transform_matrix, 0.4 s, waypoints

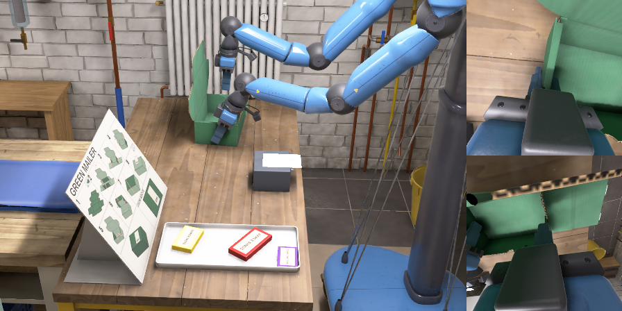R 630 -280 117, 8 -1 -100, -13 -99 0, 0. L 665 -55 29, 43 -6 -90, -15 -99 0, 13. Base. Camera 644 1732 1008, -2 -86 -51, -100 2 0
right matrix: 0.988 -0.130 0.078 0.630 -0.129 -0.992 -0.012 -0.280 0.079 0.001 -0.997 0.117; gripper: 0.000
left matrix: 0.891 -0.149 0.429 0.665 -0.135 -0.989 -0.062 -0.055 0.433 -0.003 -0.901 0.029; gripper: 0.013
base: 0.000 0.000 0.000

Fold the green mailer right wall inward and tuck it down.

right matrix: 0.953 -0.148 0.266 0.619 -0.182 -0.977 0.112 -0.330 0.243 -0.155 -0.958 0.128
left matrix: 0.891 -0.147 0.429 0.666 -0.135 -0.989 -0.058 -0.055 0.433 -0.006 -0.901 0.029; gripper: 0.007
